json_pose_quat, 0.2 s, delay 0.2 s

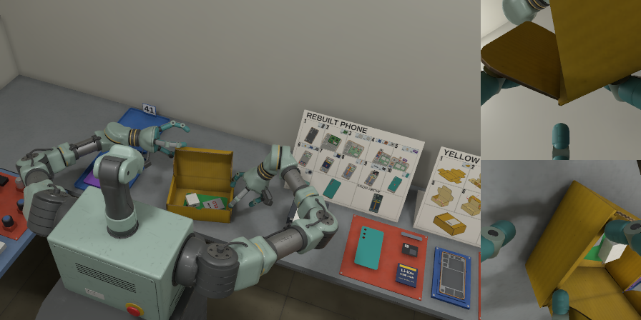R 527 -115 873, -14 47 -87, -23 84 49, 88, tips 0 -52 146, 45 25 146, -46 26 146. L 572 106 1013, 27 -96 0, -4 -2 -100, 70, tips 0 43 147, 37 -22 146, -37 -22 146. Base. Camera -528 -425 2151, 68 20 -71, 34 -94 6
{"right": {"position": [0.527, -0.115, 0.873], "rotation": [0.038, 0.132, -0.958, -0.253], "gripper": 0.088, "thumb": [0.000, -0.052, 0.146], "index": [0.045, 0.025, 0.146], "middle": [-0.046, 0.026, 0.146]}, "left": {"position": [0.572, 0.106, 1.013], "rotation": [0.082, -0.111, 0.697, -0.704], "gripper": 0.070, "thumb": [0.000, 0.043, 0.147], "index": [0.037, -0.022, 0.146], "middle": [-0.037, -0.022, 0.146]}, "base": [0.000, 0.000, 0.000]}

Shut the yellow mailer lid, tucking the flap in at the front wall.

{"right": {"position": [0.527, -0.115, 0.872], "rotation": [0.036, 0.132, -0.958, -0.251], "thumb": [0.000, -0.053, 0.146], "index": [0.044, 0.025, 0.146]}, "left": {"position": [0.537, 0.093, 1.006], "rotation": [0.142, 0.057, 0.750, -0.643], "gripper": 0.051, "thumb": [0.000, 0.033, 0.145], "index": [0.026, -0.015, 0.145], "middle": [-0.026, -0.015, 0.144]}}
